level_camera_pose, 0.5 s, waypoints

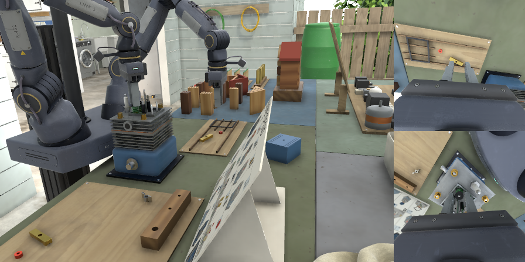R -203 239 956, 0 100 0, -43 0 90, 26. L 65 308 1151, 0 100 0, -26 0 -96, 26. Base. Camera 462, -2 34 94, 100 5 0
R449560489500600500457500590026 L516577538500600500474500404026 B500500500

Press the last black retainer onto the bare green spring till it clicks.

R449558489500600500459500591010
